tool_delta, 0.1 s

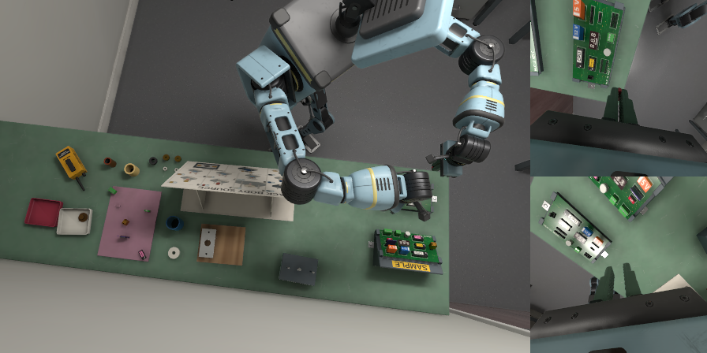R 401 1085 175, 0 100 -1, -66 0 -76, 18. L 598 1142 301, -1 100 0, 11 0 99, 5. Base. Camera 1302, 0 97 23, 100 0 0

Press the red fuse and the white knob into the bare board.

R489536489499499514500 L532480502500500500496 B500500500
